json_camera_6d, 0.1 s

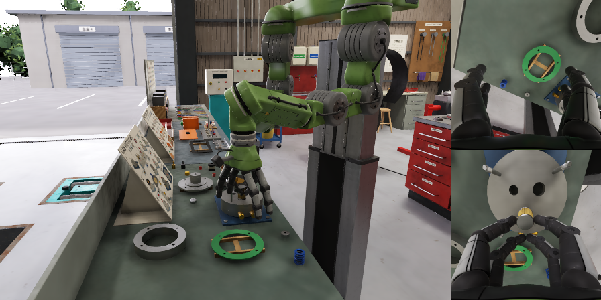R 60 135 1041, 2 96 27, 99 -6 14, 26, tips 18 -22 147, 18 21 147, -18 7 146, -18 -8 146. L 43 128 767, 1 96 28, -62 -21 75, 126, tips 18 74 147, 18 -74 147, -18 -74 147, -18 74 147. Base. Camera 519, -1 -96 -28
{"right": {"position": [0.060, 0.135, 1.041], "rotation": [-0.148, -0.268, 0.952, 0.989, -0.055, 0.138], "gripper": 0.026, "thumb": [0.018, -0.022, 0.147], "index": [0.018, 0.021, 0.147], "middle": [-0.018, 0.007, 0.146], "ring": [-0.018, -0.008, 0.146]}, "left": {"position": [0.043, 0.128, 0.767], "rotation": [-0.784, 0.182, -0.594, -0.621, -0.215, 0.754], "gripper": 0.126, "thumb": [0.018, 0.074, 0.147], "index": [0.018, -0.074, 0.147], "middle": [-0.018, -0.074, 0.147], "ring": [-0.018, 0.074, 0.147]}, "base": [0.000, 0.000, 0.000]}

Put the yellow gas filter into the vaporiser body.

{"right": {"position": [0.061, 0.142, 1.043], "rotation": [-0.148, -0.267, 0.952, 0.989, -0.054, 0.139], "gripper": 0.025, "thumb": [0.018, -0.021, 0.146], "index": [0.018, 0.020, 0.146], "middle": [-0.018, 0.006, 0.146], "ring": [-0.018, -0.007, 0.146]}, "left": {"position": [0.044, 0.128, 0.767], "rotation": [-0.784, 0.182, -0.594, -0.621, -0.214, 0.754], "gripper": 0.126, "thumb": [0.018, 0.074, 0.147], "index": [0.018, -0.074, 0.147], "middle": [-0.018, -0.074, 0.147], "ring": [-0.018, 0.074, 0.147]}, "base": [0.000, 0.000, 0.000]}
